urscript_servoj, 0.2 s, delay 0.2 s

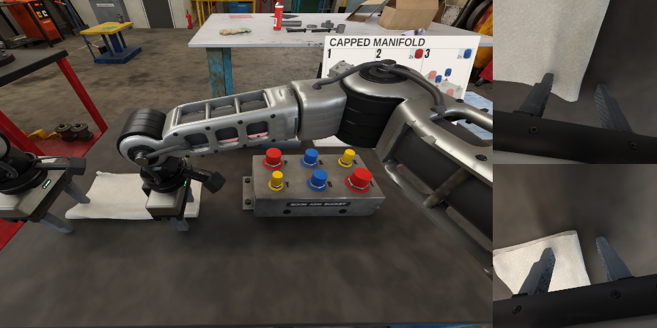R joints 92 -9 -98 88 -92 82 6, 341 131 19, 7 0 -100, -100 -2 -7, 55. L joints 105 88 -112 123 -96 81 -53, 338 370 19, 7 0 -100, -100 -2 -7, 55. Torso joints 387. Base. Head 0 45. Camera 121 0 383, 71 0 -71, 0 -100 0
servoj([1.5997, -0.1605, -1.7059, 1.5324, -1.6044, 1.4384, 0.1096]) # right
rq_move(127) # right
servoj([1.8286, 1.5390, -1.9575, 2.1551, -1.6780, 1.4063, -0.9304]) # left
rq_move(126) # left
set_torso([0.387])
set_base([0.000, 0.000, 0.0000])
set_head([-0.0003, 0.7836])

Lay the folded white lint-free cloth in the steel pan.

servoj([1.5861, -0.1636, -1.7188, 1.4931, -1.6126, 1.4276, 0.0770]) # right
rq_move(200) # right
servoj([1.8070, 1.5019, -1.9642, 2.1145, -1.6827, 1.3747, -0.9342]) # left
rq_move(201) # left
